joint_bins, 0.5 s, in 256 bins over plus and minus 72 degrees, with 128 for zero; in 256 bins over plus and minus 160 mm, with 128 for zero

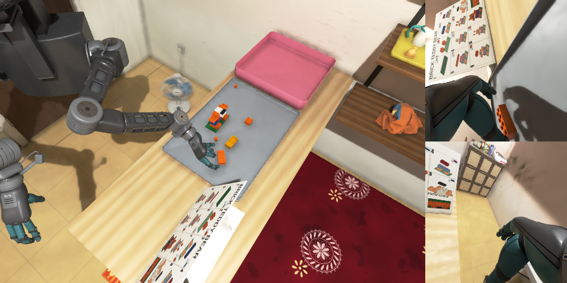R joints 96 16 -83 80 -119 83 -116, 636 10 1011, 0 0 -100, 100 0 0, 96, tips 15 -12 123, 21 106 124, 4 106 125, -13 107 122. L joints 94 -21 122 125 -1 -58 -172, 413 599 817, 9 81 -58, -99 10 -1, 96, tips 15 12 123, 23 -106 124, 6 -104 126, -10 -40 66. Torso joints 231. Base. Camera 950 424 1781, -53 16 -83, 21 98 5

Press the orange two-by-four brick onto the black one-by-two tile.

128 128 128 128 128 128 128 255 128 128 128 128 128 128 128 128 128 128 128 128 158 140 144 126 131 156 131 170 127 111 129 129 147 129 128 146 128 128 128 128 125 128 128 128
